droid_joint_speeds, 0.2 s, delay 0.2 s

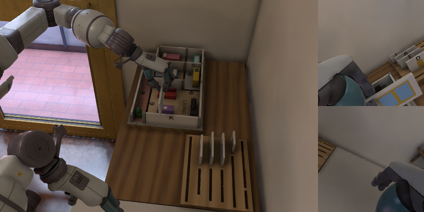R joints 124 43 -76 127 62 -98 81, 651 -74 250, 0 0 -100, 100 -5 0, 119, tips 21 -14 152, 30 130 154, 6 130 155. L joints 145 101 -113 124 52 -52 48, 626 551 156, 24 3 -97, -95 -20 -24, 3, tips 21 -45 153, 30 -67 154, 6 -68 154. Torso joints 356. Base. Camera 947 -425 1042, -23 68 -70, 95 33 0

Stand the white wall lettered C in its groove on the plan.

[0.00, 0.00, 0.00, -0.01, 0.00, 0.00, -0.01, 0.00, 0.000, 0.000, 0.000, 0.000, 0.000, 0.000, 0.000, 0.000, 0.000, -0.02, 0.26, 0.05, 0.07, 0.14, 0.00, -0.25, 1.00, 0.000, 0.000, 0.000, 0.000, 0.000, 0.000, 0.000, 0.000, 0.000, -0.003, 0.000, 0.000, 0.00]
